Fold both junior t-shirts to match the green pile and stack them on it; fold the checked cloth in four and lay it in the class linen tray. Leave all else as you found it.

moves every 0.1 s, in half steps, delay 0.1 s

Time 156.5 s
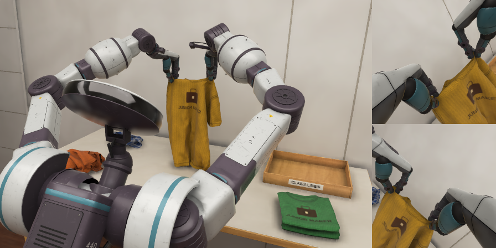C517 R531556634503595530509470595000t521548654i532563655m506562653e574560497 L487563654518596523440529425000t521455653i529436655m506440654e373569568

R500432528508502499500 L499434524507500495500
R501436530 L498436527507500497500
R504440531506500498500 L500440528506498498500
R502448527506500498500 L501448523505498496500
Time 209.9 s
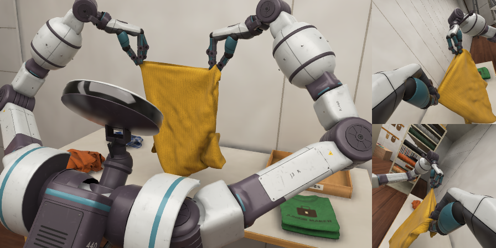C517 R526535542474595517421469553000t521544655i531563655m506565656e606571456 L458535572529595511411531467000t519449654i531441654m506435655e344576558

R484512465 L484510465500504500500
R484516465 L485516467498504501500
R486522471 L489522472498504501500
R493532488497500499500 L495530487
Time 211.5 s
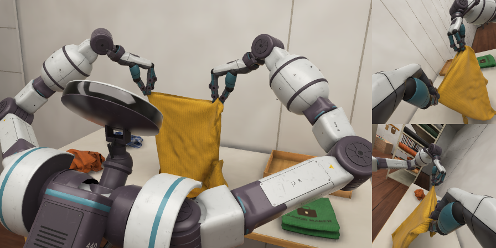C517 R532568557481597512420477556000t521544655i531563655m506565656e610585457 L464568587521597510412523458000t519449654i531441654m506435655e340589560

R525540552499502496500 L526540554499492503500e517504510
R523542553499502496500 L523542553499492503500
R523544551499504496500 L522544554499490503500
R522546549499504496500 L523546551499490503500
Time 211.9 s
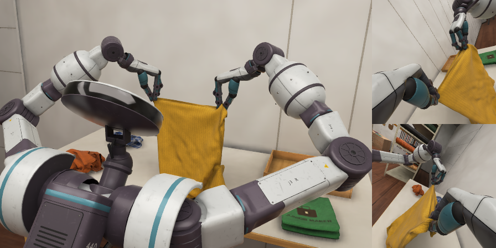C517 R537576568483598511421480558000t521544655i531563655m506565656e608588462 L470576598518598509414520454000t519449654i531441654m506435655e344591562

R524548549499504496500e495510515 L522546549499492503500
R523546547500506496500e495510515 L522546549501492502500
R521546547500506496500e494512517 L521546547501490502500
R521550547499506496500 L521550547499490503500
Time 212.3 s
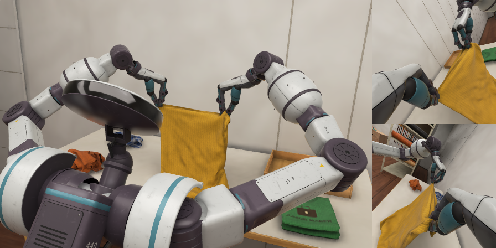C517 R542586578486598511423482561000t521544655i531563655m506565656e607590466 L474586608516598509416518449000t519449654i531441654m506435655e348594565

R522548549499506496500 L522550549499492503500
R521550547499506496500 L520552550499492503500
R521550546499506496500 L521550547499490503500
R522550545499504496500 L521550546501490502500e519512510
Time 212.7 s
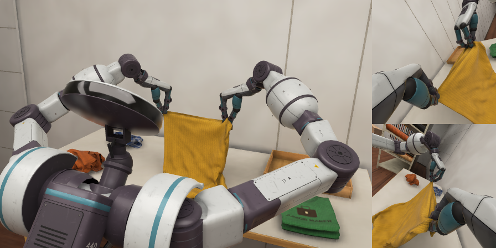C517 R546596588488599510425485564000t521544655i531563655m506565656e605594471 L479596618513599508419515443000t519449654i531441654m506435655e353597568

R522550545499504496500e489510522 L521548546501492502500e519510510
R521550546499506496500e490510519 L519550546499492503500e523512510
R521550546499506496500e489512522 L519550548499490503500e526512511
R522552545499506496500e488516524 L519552548499490503500
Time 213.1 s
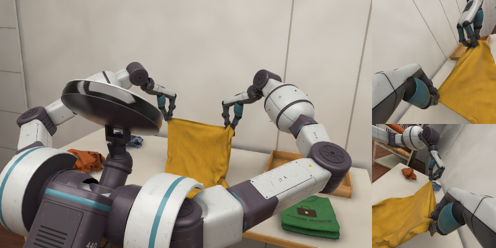C517 R550606598490599508427487567000t521544655i531563655m506565656e603597476 L483606628511599508422513439000t519449654i531441654m506435655e358600570

R521554546499504496500e486516525 L521552546500490504500
R520552544499504496500 L521552546500490504500
R522552543498506494500 L521554546499492503500
R522554543498506494500 L518554545499492503500
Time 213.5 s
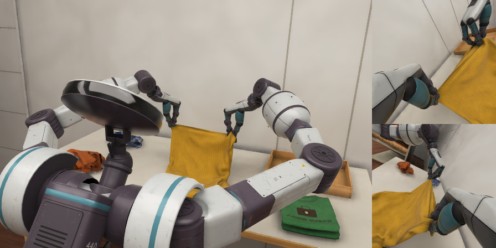C517 R555617607492599507429489570000t521544655i531563655m506565656e599600482 L488617637507600507426510433000t519449654i531441654m506435655e364602573

R520554544499504496500 L517552547499490503500
R520554544499504496500 L520554544497490503500
R522554543498506494500e480510530 L518556545497492503500
R520554544498506494500e478508530 L518554545499492503500e531512507
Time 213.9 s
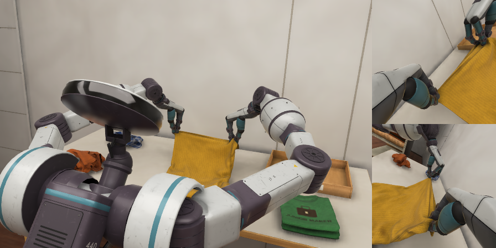C517 R559628616494600505431492572000t521544655i531563655m506565656e595604489 L492628646505600504430507429000t519449654i531441654m506435655e371607575

R519552542499506496500e477510533 L518554545499490503500
R519552542499506496500 L520552544499490503500
R521556541499506496500 L518556545499492503500
R521558541499506496500 L518556545501492502500
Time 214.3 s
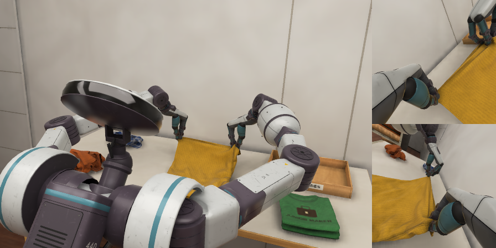C517 R563639625496600503434495575000t521544655i531563655m506565656e590606496 L496639655503600502434504425000t519449654i531441654m506435655e380609577

R521556541498508494500 L517554543501492502500
R518552540498508494500 L515552542499492503500
R517548536499506496500 L515550537499494503500e538510504
R517544532499506496500 L513546533501494502500
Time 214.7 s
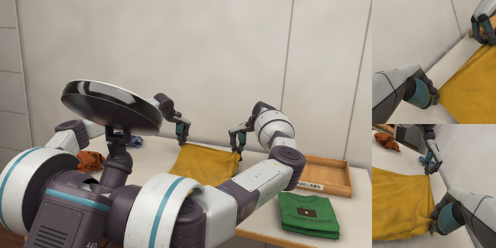C517 R566650634498600501438498578000t521544655i531563655m506565656e582610503 L500650664502600501438501422000t519449654i531441654m506435655e389614578

R516540528499506496500 L510538530501494502500
R512534523 L508532525
R510528520499504498500 L506528521501496502500
R508522514 L505524517
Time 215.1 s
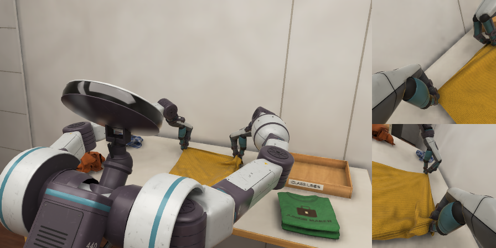C517 R569658640499600500440499580000t521544655i531563655m506565656e575612510 L502658670501600500440500420000t519449654i531441654m506435655e396616579

R508518510499502496500 L503518514
L499510507500498500500
L497504503
R502502499
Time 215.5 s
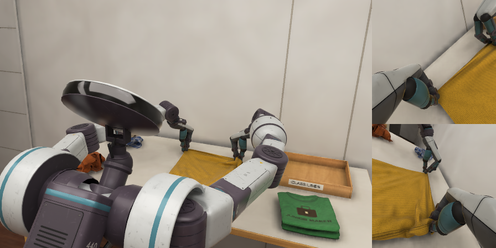C517 R570661641500600499441501581000t521544655i531563655m506565656e571613513 L503661672500600500441500420000t519449654i531441654m506435655e399617579

hold
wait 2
R504504500t502524492i498490496m500494496 L498502505t504482494i499508497m500505497
R505504502t501509496i499503499m500505498 Lt503497498i499495501m500495499
R503504503t501493498i499516501m500516499 L498502505t502513499i501481501m500486499
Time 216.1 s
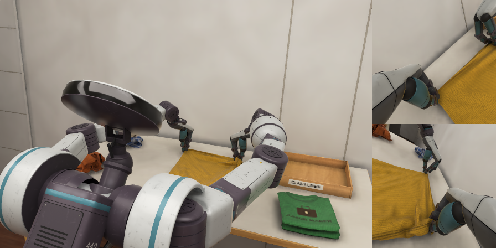C517 R570661642500600499441501581000t521544655i531563655m506565655e571613513 L503661672500600500441500419000t519449654i531441654m506435655e399617579

R503502503t501486499i499515499m500518500 L498502505t503516500i499477501m501486499
Rt501482500i500521499m500516500 Lt502519500i500481500m500485500
Rt500490500i500512499m500507500 Lt500511500i499488499
R500502500i500506500
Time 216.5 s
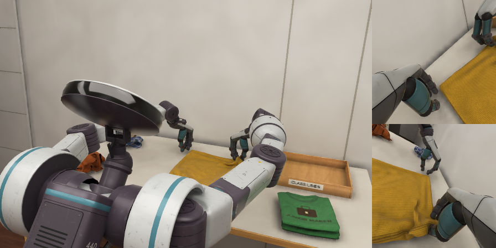C517 R571661642500600499441501581027t521534654i530580655m506583655e570613514 L503661673500600500441500419023t522463653i530420655m506420654e399617579

hold
hold
Ri500499500
Rt500501500
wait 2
R501486502 L501488502
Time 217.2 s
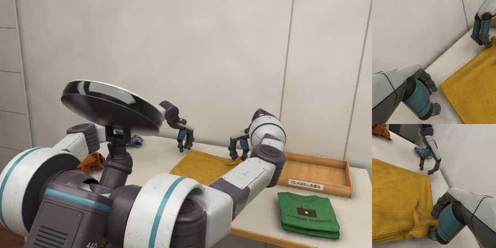C517 R571661642500600499441501581034t521531653i530585655m506586654e570613514 L503661672500600500441500419032t521468653i530415654m506415654e399617579

R501472502503500501500e503480501 L501474502
R501454502 L499458503500504500500
R504444499 L498452501501506502500
R501446493 L494454496500508500500
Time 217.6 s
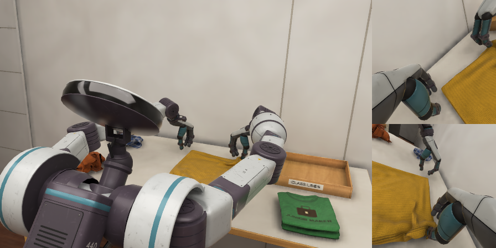C517 R571655643500600500441500581034t521531653i530585655m506586654e570609514 L503656673500600500440500420032t521468653i530415654m506415654e400615579

R502458484 L488462492500512500500
R501462471 L477466481500518500500e468484500
R502464456500498500500 L469468467500522500500
R500466440501496502500 L461468456500526500500
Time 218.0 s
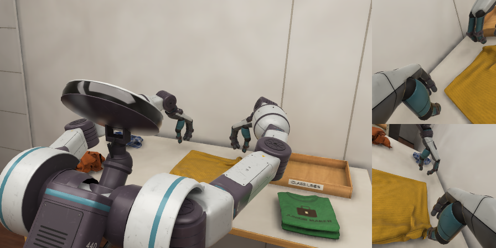C517 R571645639500600500441500581034t521531653i530585655m506586654e574605510 L501647671500600500433500426033t521468653i530415654m506415654e397611579

R497470428499494503500e569494431 L457472446498530501500
R497476422499494503500 L453478441498532501500
R495480418498494501500 L450484440497534499500
R495484418498494501500 L450488440497532499500e435506487
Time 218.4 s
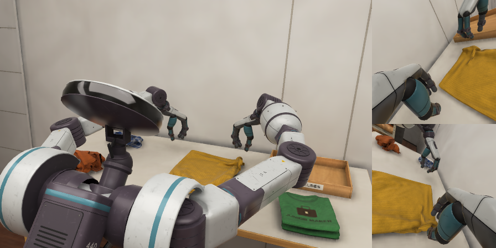C517 R571639625500600501438499579034t521531653i530585655m506586654e590604496 L492641660500600502419501442033t521468653i530415654m506415654e383612578

R496488420499494503500 L452490440498532501500e441502487
R497494423499494503500 L457494442496530501500e449508486
R497500428499494503500 L462500448496528501500e455512486
R496502431497494503500 L464504452496526501500e461510488
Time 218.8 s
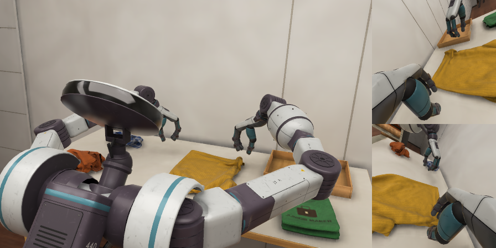C517 R570636607501600501435499576034t521531653i530585655m506586654e601605480 L482638647500600502407501463033t521468653i530415654m506415654e369613575

R496504431496494501500 L464506452496526501500e462510487
R495506429498494501500 L465506451497524499500e462510487
R493506429 L467506451497524499500
R494510427499496503500e526506440 L465510451498524501500
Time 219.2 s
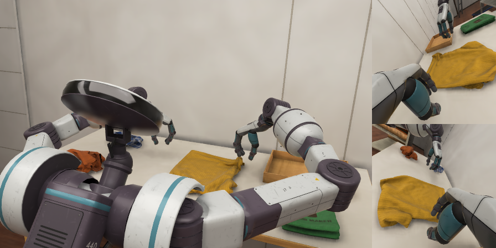C517 R569637592501600501432500573034t521531653i530585655m506586654e608607467 L474639636500600501402501481033t521468653i530415654m506415654e360616571

R493512429499494503500e523504439 L468514453498524501500
R495514433498494501500e520506442 L469516454496522501500
R495514439498496501500e517508446 L473516459496520501500
R496514452498496501500 L479514470498516501500
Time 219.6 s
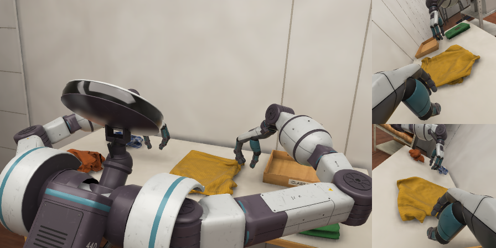C517 R568639577500600501430499571034t521531653i530585655m506586654e614608453 L467641626500600501400500498033t521468653i530415654m506415654e352618568

R496510469 L487510479498510501500
R498508484 L494508490
L499504496498502501500
hold
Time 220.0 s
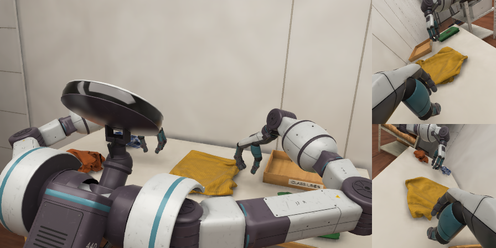C517 R567641569500600501428500570034t521531653i530585655m506586654e616610447 L464643621500600501400500506033t521468653i530415654m506415654e349620566

hold
hold
R500500500498502501500t500496500i500504500m500503500 L501500497500496500500t500504500i500496500m500496500
R498500501498506501500t500495500i500505500m500505500 L504500494500490500500t500506500i500494500m500495500
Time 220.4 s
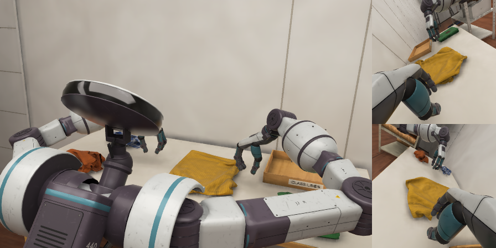C517 R567641569500600501428500570034t521531653i530585655m506586654e616610447 L464644621500600500400500507033t521468653i530415654m506415654e349620566

R496500500500510500500 L505500491500484500500i500495500
R493500499500514500500 L506500489500478500500
R493500499500516500500 L509500485500474500500
R491502499501518502500 L509500485499472498500
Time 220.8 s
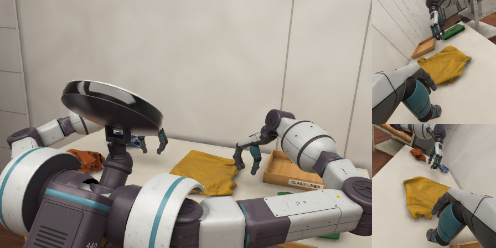C517 R566641569500600500434500575043t521526653i530590655m506590654e616609446 L465644619500600500400500495043t521474653i530410654m506410654e347619565

R491504499500520500500 L510502483499472498500e484490491
R491504499500522500500 L510502483500472500500
R487502499502522499500 L513500484500472500500
R487504499500522500500 L513502484500472500500
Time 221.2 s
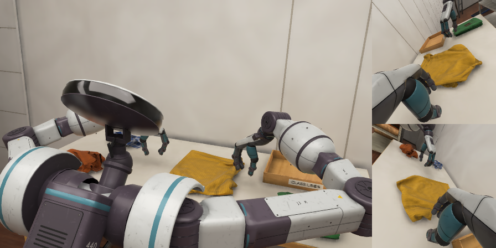C517 R564642569499600499446500584044t521526653i530590655m506591654e616608444 L468644615500600500403500474043t521474653i530410654m506410654e344618564

R487504501500522500500 L514502486502472499500
R485504500500522500500e503490490 L514502486502472499500
R485504500502522499500e501488493 L515502483499472498500
R485504500502524499500 L515502483500472500500
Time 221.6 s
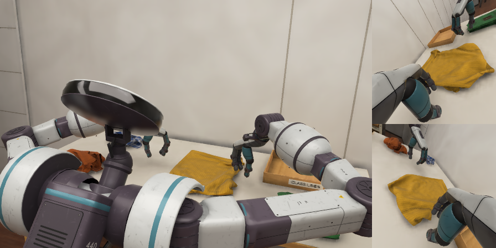C517 R561643569499600499461500592044t521526653i530590655m506591654e617607442 L471644612500600500411500454044t521474653i530410654m506410654e344617564

R485506500500526500500 L517504484500472500500
R483508500500528500500 L520504485500470500500e512492508
R477508503502530499500 L524506484500468500500
R475508503502532499500 L525508481500466500500
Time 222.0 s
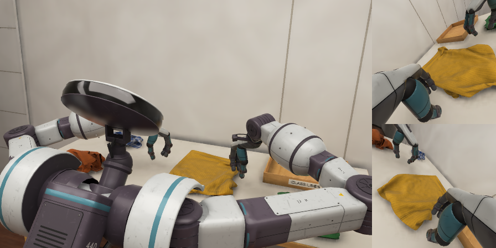C517 R557644569499600500479500598044t521526653i530590655m506591654e616606443 L474645609501600499424500435044t521474653i530410654m506410654e346616565

R473512502500534500500e495490519 L525510481502468499500
R475516502500532500500 L523512482503470501500
R479518502500526500500 L520516485501474502500
R483524500500520500500 L515520490500480500500
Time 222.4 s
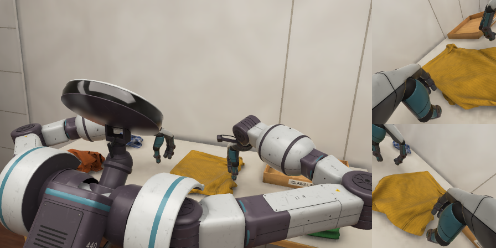C517 R552646569499600500504500600044t521526653i530590655m506591654e615605447 L480647605501600500442500419044t521474653i530410654m506410654e352616568

R489532500499514498500 L510528494500488500500
R493538499499508498500 L503536497501494502500
R497536499 L501538497
R500530500 L501532497500498500500
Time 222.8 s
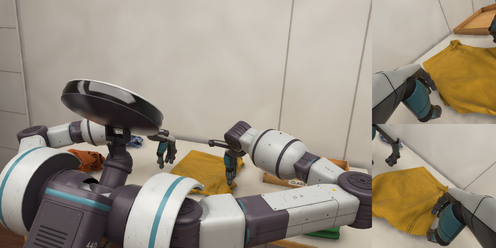C517 R549653569499600500515500599044t521526653i530590655m506591654e615607450 L482653603500600500451500413044t521474653i530410654m506410654e355618569

R500518500 L499516498
L500504500
L500500500
hold
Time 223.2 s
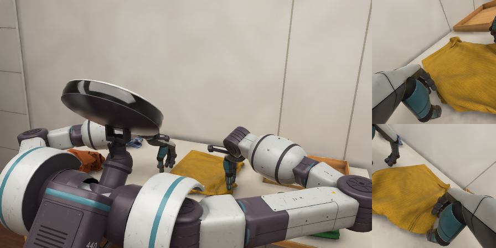C517 R549657569499600500516500599044t521526653i530590655m506591654e615609450 L482657603500600500452500412044t521474653i530410654m506410654e355620569

hold
L498502501500492500500e501494502
R500502500e500492500 L498506501500482500500
R503504501 L501508502500474500500
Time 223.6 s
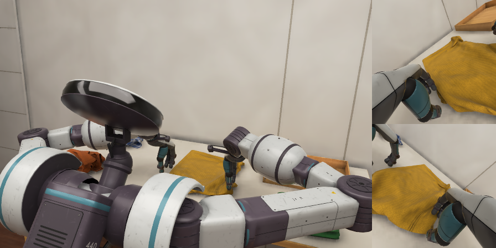C517 R549657569499600500515500599044t521526653i530590655m506591654e615609450 L482658603500600500456500410044t521474653i530410654m506410654e355620569

R503504501502502499500 L501510502500472500500
R500508500 L501510502500474500500
R500508500 L498510501501476502500
R501508502 L500510500501482502500
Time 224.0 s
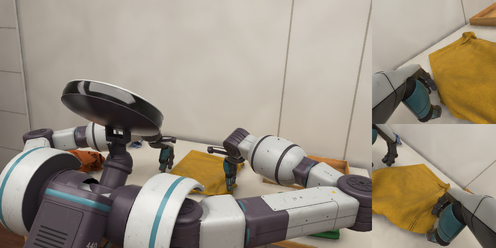C517 R549659569500600501516500599044t521526653i530590655m506591654e615609449 L482660604501600500474500403044t521474653i530410654m506410654e359621571

R501510502 L502510499501486502500
R501510502 L506510498500490500500
R500512500 L511510496500494500500
R500512500 L513508495501496502500
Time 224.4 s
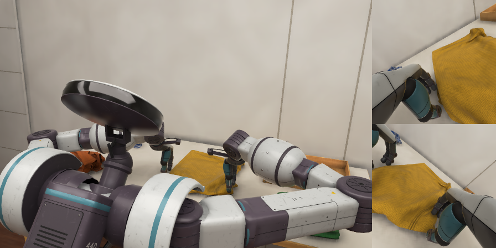C517 R550661570500600501516499599044t521526653i530590655m506591654e615610450 L482662603501600500484500401044t521474653i530410654m506410654e362622572

R500510500 L513506495e513496506
L507502497500498500500
R500502500
hold
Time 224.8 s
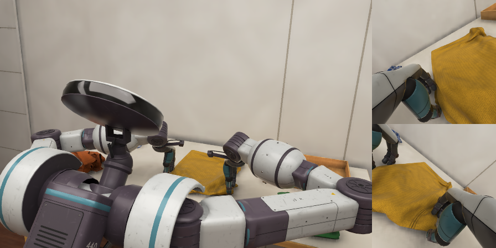C517 R550662569500600501516500599044t521526653i530590655m506591654e615611450 L484663602500600500486500401044t521474653i530410654m506410654e365622573

hold
L500502500
R500506500 L500506500
R500512500 L500512500
R500516500 L500514500
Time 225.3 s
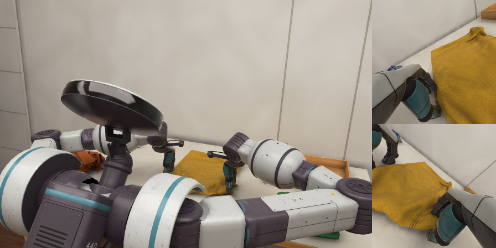C517 R550663569500600501516500599044t521526653i530590655m506591654e615611450 L484664602500600500486500401044t521474653i530410654m506410654e365622573

R501514502 L500514500
R500510500 L500510500
R500508500 L500510500
R500506500i500502500
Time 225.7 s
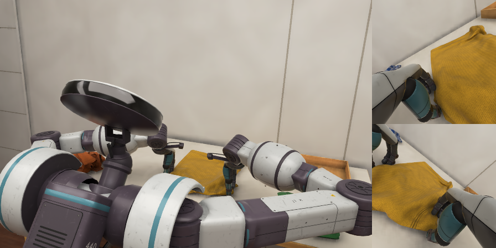C517 R549664570500600501516499599043t521526653i530589654m506591654e615612449 L484665602500600501486501401043t521474653i530410654m506410654e365624573

L501508502
Ri501502501
Li500500501
L500508500i500500501
Lt501500501
Rt500502500i500499500m500498500 Lt501498500i500502500m500501500
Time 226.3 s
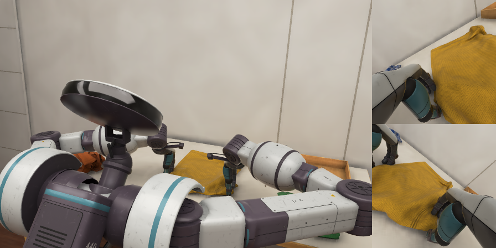C517 R550664569500600501516499599043t521526653i530590655m506591654e615612449 L484665602500600501486501401044t521474653i530410655m506410654e365624572

R501508502t500505500i500495500m500495500 Lt500495500i500505500m500504500
Ri500495500 L500508500t500494500i500506500
Rt500504500i500495500m500495500 L500506500i500506500m500504500
Rt500504500i500494500m500495500 Lt500495500i500507500m500504501
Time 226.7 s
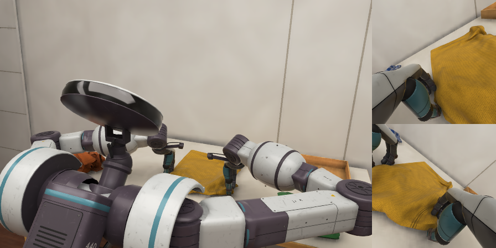C517 R550664570500600502516498599037t521530653i530587655m506587654e615612449 L484665602500600501486501401038t521471653i530413655m506413654e365624572

Ri500494500m500495500 Lt500495500i500507500m500504501
R500506500t500504500i500494500m500495500 Lt500495500i500507500m500505500
Rt500504500i500493500m500495500 Lt500495500i500507500m500506500
Rt500504500i500493500m500495500 Lt500495500i500508500m500506500
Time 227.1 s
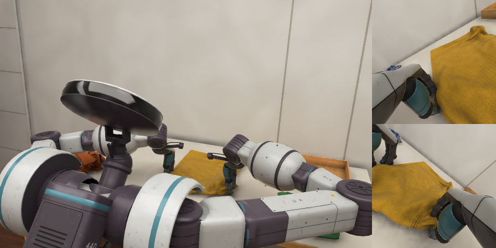C517 R550664570500600502516498599027t522533653i530582655m506581654e615612449 L484665602500600501486501401026t521466653i530419655m506418655e365624573

Rt500504500i500493499m500495500 Lt500495500i500508499m500506500
Rt500504500i500492499m500495500 Lt500495500i500508499m500506500
Rt500504500i500493499m500495500 Lt500495500i500508500m500506500
Rt500505500m500495500 Lt500495500i500506500m500506500
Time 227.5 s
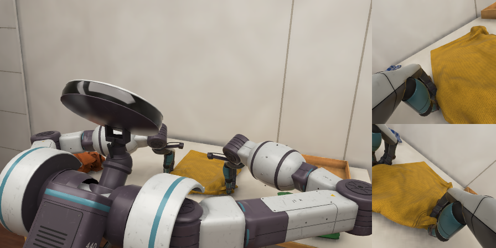C517 R550664570500600501516499599016t522538653i530575655m506575654e615612450 L484665602500600501486501401013t521460654i530428655m506426655e365624572

Rt500505500i500494500m500495500 Lt500494500i500507500m500506500
R500508500t500505500m500495500 Lt500494500i500508499m500506500
Rt500505500i500499500m500495500 L500506500t500494499i500505499m500506499
Rt499506500m500494500 Lt500492499i500502498m500506499
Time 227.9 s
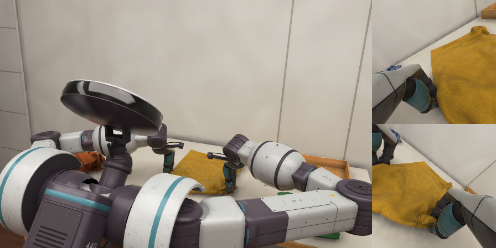C517 R550664570500600501516499599007t522542654i530570655m506569655e615612450 L484665602500600501486501401002t521455654i530434656m506433655e365624573

Rt499506499m500494499 Lt501493498i500507498m500502499
Rt500507499m500494499 Lt502485495i499512496m500503498
Rt500504499i500498499m500498499 Lt503476491i499517493m501505497
Rt500511497i500493498m501496498 Lt503474490i499519492m501506497
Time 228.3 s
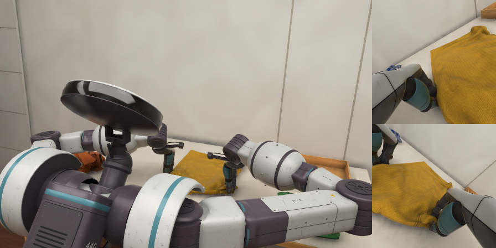C517 R550664570500600501516499599002t522545654i530571655m505564655e615612450 L484665602500600500486500401000t521455654i530435656m506438654e365624573

R502506499t501519494i499488496m501494497 L500508500t503475491
Rt502524491i499484495m501491496
R500508500t502524491 Li495516493
Ri500485494
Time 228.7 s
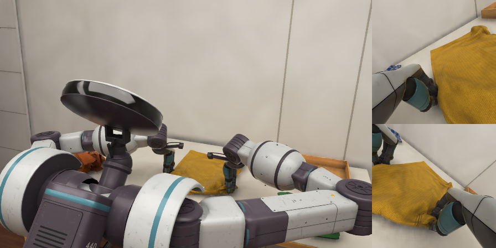C517 R550664570500600501516499599000t522547654i530569655m506564655e615612450 L484665602500600500486501401000t519449652i535438655m506440653e365624572

Rt502524491
hold
R501506502
hold
